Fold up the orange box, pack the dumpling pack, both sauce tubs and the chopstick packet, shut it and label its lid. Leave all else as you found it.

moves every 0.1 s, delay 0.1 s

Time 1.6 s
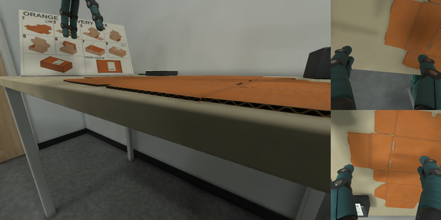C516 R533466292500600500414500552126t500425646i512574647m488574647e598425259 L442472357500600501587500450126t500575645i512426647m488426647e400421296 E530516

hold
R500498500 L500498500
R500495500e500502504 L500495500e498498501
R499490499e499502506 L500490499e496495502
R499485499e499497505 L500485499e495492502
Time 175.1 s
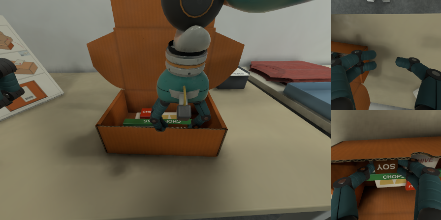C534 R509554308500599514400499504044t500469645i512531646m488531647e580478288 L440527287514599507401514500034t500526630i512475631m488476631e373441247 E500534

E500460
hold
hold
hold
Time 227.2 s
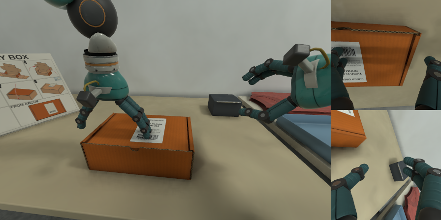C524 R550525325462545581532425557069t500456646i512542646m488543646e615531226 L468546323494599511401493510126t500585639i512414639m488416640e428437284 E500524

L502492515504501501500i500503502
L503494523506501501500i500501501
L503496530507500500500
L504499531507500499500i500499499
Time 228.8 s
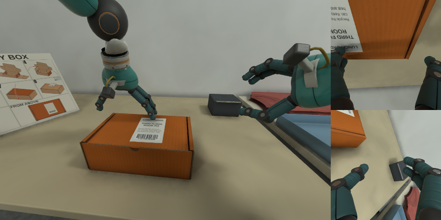C524 R550525325462545581532424557069t500456646i512542646m488543646e615531226 L471543345495595532401492511126t500585639i512416641m488416640e432440286 E500524

L500509501
hold
Li500503502
hold
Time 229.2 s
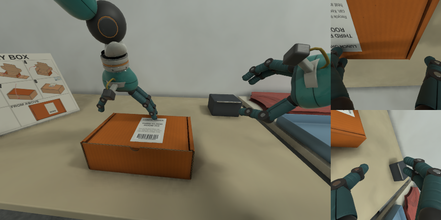C524 R550525325462545581532425557069t500456646i512542646m488543646e615531226 L471544345498595532401494511126t500585639i512413638m488416640e433441286 E500524

Li500504503
L500505499i500505503
hold
Li500506503
R501500501 Li500506504
Li500506504
Li500507504
R500501501
hold
Li500507504
L499501499i500508504
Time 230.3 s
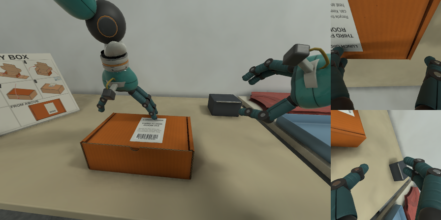C524 R550525325462545581532425557069t500456646i512542646m488543646e615531226 L471544345498595532401495511126t500585639i512414640m488416640e432441286 E500524

L499495499
L493487497
L486480494500500500500
L474479488499500497500i500497498
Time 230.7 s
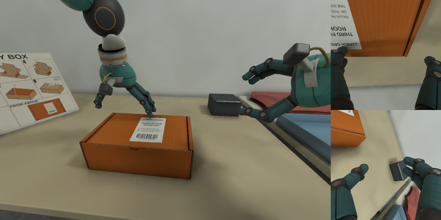C524 R550525325462545581532425557069t500456646i512542646m488543646e615530226 L469540344496595532401493511126t500585639i512421643m488416640e432438285 E500524

L463482483497500495500i500495497e448492482
L456484479496500493500i500495497e439496476
L452485478496500492500e436500469
L451484477497500492500i500498499e438506465
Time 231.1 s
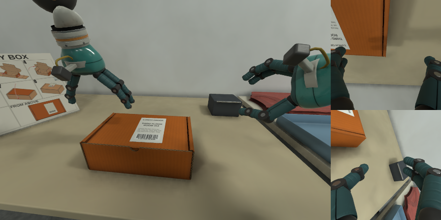C524 R550525325462545581532424557069t500456646i512542646m488543646e615531226 L453532336505596528401502511126t500585639i512417641m488416640e412433277 E500524

L451485477496500493500e442507460
L459487480496500494500e457507465
L468490485497500495500e470504471
L482494492
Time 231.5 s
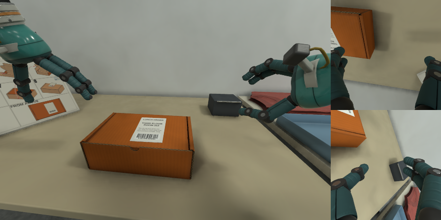C524 R550525325462545581532424557069t500456646i512542646m488543646e616531226 L434526327515596524401512511126t500585639i512416640m488416640e388436261 E500524

L493499497499500499500
hold
hold
hold
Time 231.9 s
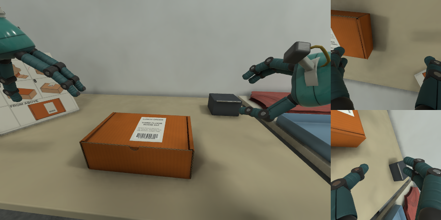C524 R550524325462545581532425557069t500456646i512542646m488543646e615530226 L431525326517596523402514511126t500585639i512416640m488416640e383436257 E500524

hold
L501501500
hold
L500501500
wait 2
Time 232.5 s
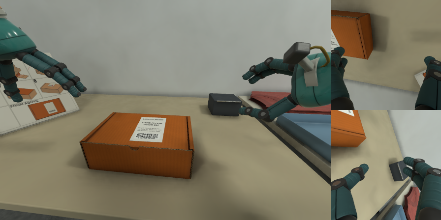C524 R550524325462545581532425557069t500456646i512542646m488543646e615530226 L431525326516596523402514511126t500585639i512416640m488416640e384436257 E500524

hold
hold
hold
hold
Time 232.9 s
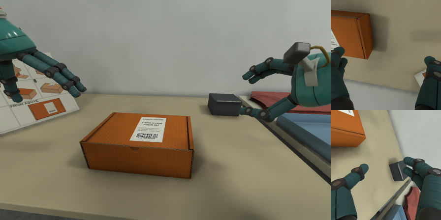C524 R550524325462545581532425557069t500456646i512542646m488543646e615530226 L431525326516596523402514511126t500585639i512416640m488416640e384436257 E500524

hold
hold
hold
hold
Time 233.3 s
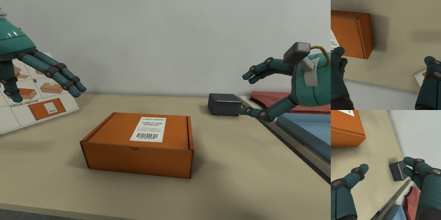C524 R550524325462545581532425557069t500456646i512542646m488543646e615530226 L431525326516596523402514511126t500585639i512416640m488416640e384436257 E500524

done
